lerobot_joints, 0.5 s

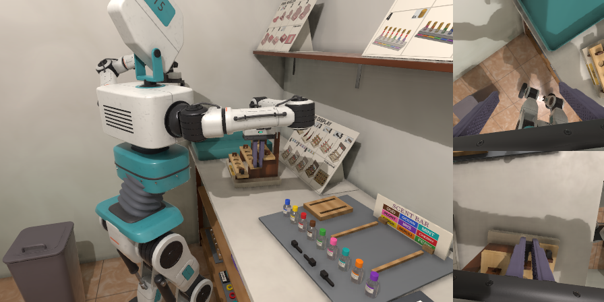R joints 97 50 -100 112 -87 84 13, 422 -215 917, -1 0 -100, -75 66 1, 13. L joints 129 60 -97 116 -61 105 -91, 351 265 1116, 0 0 -100, 50 -86 0, 128. Torso joints 360. Base. Camera -506 -838 1407, 71 61 -36, 65 -76 -1
{"right_j1.pos": 96.7, "right_j2.pos": 50.4, "right_j3.pos": -99.8, "right_j4.pos": 112.0, "right_j5.pos": -87.4, "right_j6.pos": 84.1, "right_j7.pos": 12.5, "right_grip.pos": 10, "left_j1.pos": 128.6, "left_j2.pos": 60.4, "left_j3.pos": -97.5, "left_j4.pos": 116.3, "left_j5.pos": -61.1, "left_j6.pos": 104.8, "left_j7.pos": -91.4, "left_grip.pos": 100, "t1.pos": 360.5, "forward.pos": 0.0, "left.pos": 0.0, "turn_left.pos": 0.0}

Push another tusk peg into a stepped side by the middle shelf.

{"right_j1.pos": 96.1, "right_j2.pos": 49.9, "right_j3.pos": -100.0, "right_j4.pos": 111.7, "right_j5.pos": -88.0, "right_j6.pos": 83.6, "right_j7.pos": 12.7, "right_grip.pos": 0, "left_j1.pos": 128.5, "left_j2.pos": 60.5, "left_j3.pos": -97.5, "left_j4.pos": 116.3, "left_j5.pos": -61.1, "left_j6.pos": 104.8, "left_j7.pos": -91.4, "left_grip.pos": 100, "t1.pos": 360.5, "forward.pos": 0.0, "left.pos": 0.0, "turn_left.pos": 0.0}
